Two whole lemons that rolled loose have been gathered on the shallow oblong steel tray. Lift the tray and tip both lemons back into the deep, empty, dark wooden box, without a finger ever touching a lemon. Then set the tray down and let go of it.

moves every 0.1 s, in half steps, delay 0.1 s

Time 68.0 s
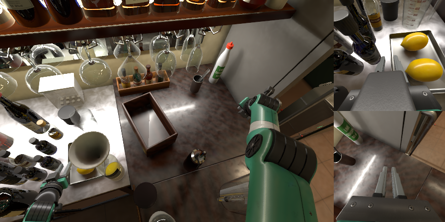C559 R598648342527584547568518429012e555567266 L399696289478566571596500529024e420618194

L494522522
L497514513
L502508506499500498500
L502502501
L502502499500500500476
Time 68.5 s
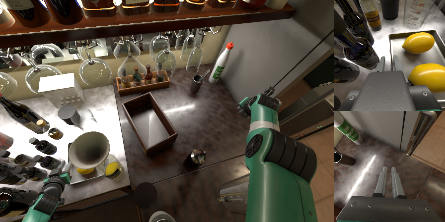C559 R598648342527584547568518429012e555567266 L398699293478566572596500529024e418615205

hold
hold
hold
hold
hold
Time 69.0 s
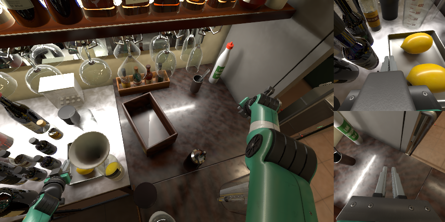C559 R598648342527584547568518429012e555567266 L398699293478566572596500529002e418615205

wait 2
L496486499
L496472499498502501500
L498452501498508501500
L504436505501514498500
L505418505501520498500
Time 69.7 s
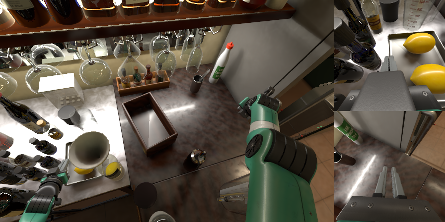C559 R598648342527584547568518429012e555567266 L397694292479567571596502527002e418617201

L507406509501526498500
L507398517502530499500
L509400524504532499500
L510412528504528501500
L509426531502524501500
